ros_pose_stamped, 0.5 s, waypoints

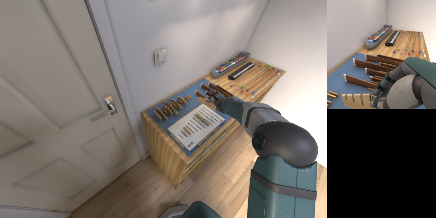R 598 516 968, -1 64 -77, 100 1 -1, 0, tips 15 39 124, 21 54 125, 4 54 126. Base. Head 52 49. Camera -11 234 1562, 41 52 -75, 78 -62 0
pose: {position: {x: 0.5976, y: 0.5156, z: 0.9681}, orientation: {x: -0.663, y: -0.665, z: -0.239, w: 0.245}}
gripper: {position: 0.0000}
thumb: {thumb_x: 0.0152, thumb_y: 0.0394, thumb_z: 0.1241}
index: {index_x: 0.0213, index_y: 0.0544, index_z: 0.1253}
middle: {middle_x: 0.0038, middle_y: 0.0539, middle_z: 0.1258}
base: {forward: 0.0000, left: 0.0000, turn_left: 0.000}
head: {pan: 0.900, tilt: 0.849}

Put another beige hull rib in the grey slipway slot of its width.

pose: {position: {x: 0.6036, y: 0.4739, z: 0.9294}, orientation: {x: -0.673, y: -0.666, z: -0.230, w: 0.225}}
thumb: {thumb_x: 0.0160, thumb_y: 0.0469, thumb_z: 0.1221}
index: {index_x: 0.0206, index_y: 0.0501, index_z: 0.1239}
middle: {middle_x: 0.0041, middle_y: 0.0504, middle_z: 0.1243}
